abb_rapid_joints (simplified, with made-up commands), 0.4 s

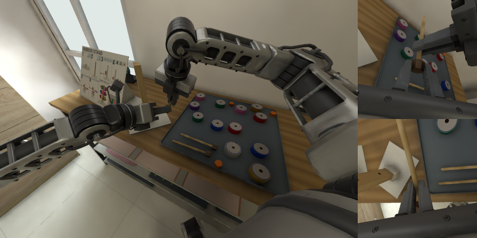R joints 94 43 -78 112 -100 95 116, 463 -153 176, 34 0 -94, -71 -66 -25, 7. L joints 66 28 -74 115 -131 36 57, 433 -113 169, 36 -87 -35, -72 -49 49, 22. Torso joints 335. Base. Head -23 42. Camera 117 -33 415, 69 -29 -67, -39 -92 0
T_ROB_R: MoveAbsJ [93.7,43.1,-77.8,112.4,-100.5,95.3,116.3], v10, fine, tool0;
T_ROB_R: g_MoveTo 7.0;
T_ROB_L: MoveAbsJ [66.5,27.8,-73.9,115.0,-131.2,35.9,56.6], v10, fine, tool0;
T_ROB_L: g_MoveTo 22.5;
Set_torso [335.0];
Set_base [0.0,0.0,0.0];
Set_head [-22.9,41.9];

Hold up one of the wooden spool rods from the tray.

T_ROB_R: MoveAbsJ [93.7,43.0,-77.9,112.4,-100.5,95.4,116.8], v10, fine, tool0;
T_ROB_R: g_MoveTo 35.2;
T_ROB_L: MoveAbsJ [66.5,27.9,-74.0,115.0,-131.1,35.8,56.5], v10, fine, tool0;
T_ROB_L: g_MoveTo 0.0;
Set_base [-0.1,0.0,0.0];
